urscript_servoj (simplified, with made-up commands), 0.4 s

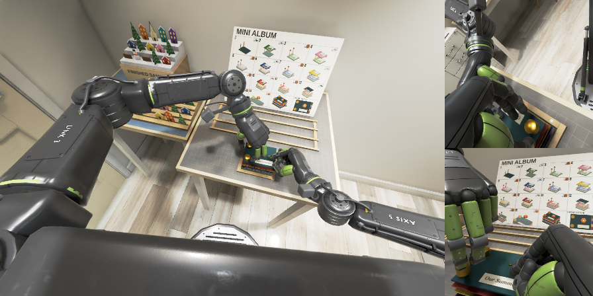R joints 28 70 -78 136 -39 -43 138, 378 -135 63, 38 65 -66, 91 -17 37, 0, tips 21 44 80, 17 50 125, 6 44 74, -10 40 66, -22 39 60. L joints 81 16 -88 88 114 -71 -65, 380 -55 94, 0 0 -100, 64 77 0, 31, tips 15 -24 124, 24 -70 125, 6 -70 125, -10 -40 66, -22 -39 59. Torso joints 391. Base. Head 5 57. Camera 91 4 547, 55 5 -83, 9 -100 0
right: servoj([0.4934, 1.2211, -1.3536, 2.3674, -0.6878, -0.7432, 2.4161])
right: rq_move(255)
right: set_thumb([0.021, 0.044, 0.080])
right: set_index([0.017, 0.050, 0.125])
right: set_middle([0.006, 0.044, 0.074])
right: set_ring([-0.010, 0.040, 0.066])
right: set_little([-0.022, 0.039, 0.060])
left: servoj([1.4065, 0.2807, -1.5402, 1.5310, 1.9873, -1.2324, -1.1277])
left: rq_move(172)
left: set_thumb([0.015, -0.024, 0.124])
left: set_index([0.024, -0.070, 0.125])
left: set_middle([0.006, -0.070, 0.125])
left: set_ring([-0.010, -0.040, 0.066])
left: set_little([-0.022, -0.039, 0.059])
set_torso([0.391])
set_base([0.000, 0.000, 0.0000])
set_head([0.0861, 0.9873])

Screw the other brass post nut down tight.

right: servoj([0.4932, 1.2175, -1.3558, 2.3620, -0.6845, -0.7427, 2.4138])
right: set_index([0.016, 0.055, 0.126])
left: servoj([1.3864, 0.2932, -1.5727, 1.5395, 1.9711, -1.1740, -1.1216])
left: rq_move(180)
left: set_thumb([0.015, -0.025, 0.124])
left: set_index([0.024, -0.069, 0.125])
left: set_ring([-0.010, -0.040, 0.067])
left: set_little([-0.021, -0.039, 0.059])
set_base([0.000, 0.000, 0.0002])
